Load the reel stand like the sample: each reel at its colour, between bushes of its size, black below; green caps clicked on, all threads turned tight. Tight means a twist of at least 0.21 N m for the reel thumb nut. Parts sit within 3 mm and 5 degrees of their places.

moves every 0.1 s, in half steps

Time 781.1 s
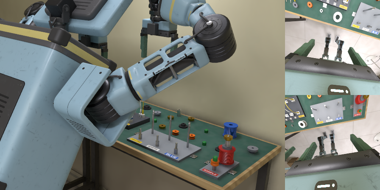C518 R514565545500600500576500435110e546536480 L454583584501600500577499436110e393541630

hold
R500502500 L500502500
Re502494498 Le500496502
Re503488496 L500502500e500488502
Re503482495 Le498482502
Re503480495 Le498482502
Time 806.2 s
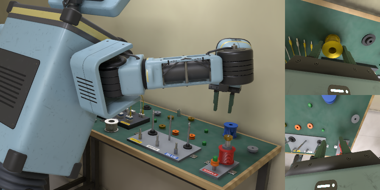C518 R577616562500600500592500461042e563555487 L480644685500600499573500432056e410573658

L500500500502500500460
L500500500500500500490
L500500500500500500490
L500500500500500500490
hold
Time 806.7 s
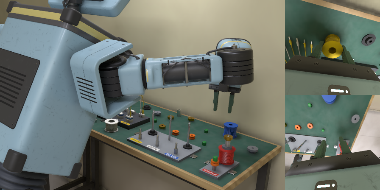C518 R577616562500600500592500461042e563555487 L480644685500600500573500432056e410573658

hold
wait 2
L500482498
L501460496
L505430487
L512410472e493452503
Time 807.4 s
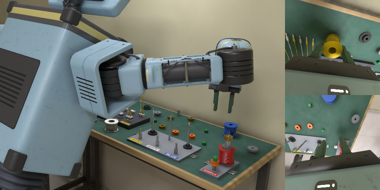C518 R577616562500600499592500461042e563555487 L480637684500600500573500432056e408569659

L518408453e498450502
L523418435e503454496
L527428424
L533438417
R500504500500500500500 L532454411
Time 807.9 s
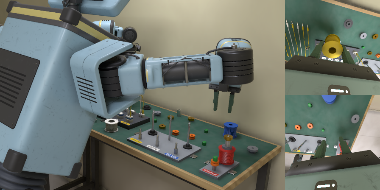C518 R577616562500600499592500461042e563555487 L486616667500600500573500432056e410558658

L535456407
L535462405e538472485
L536468403
L536468403
L536470403
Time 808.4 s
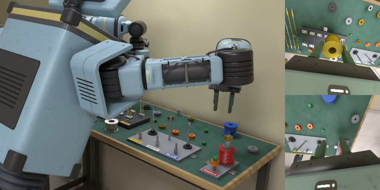C518 R577616562500600500592500461042e563556487 L496606641500600500573500432056e420552654

L536472401e551478471
L536476401e553478468
L538480402e558482463
L538486402e557486460
L536504401e562498457
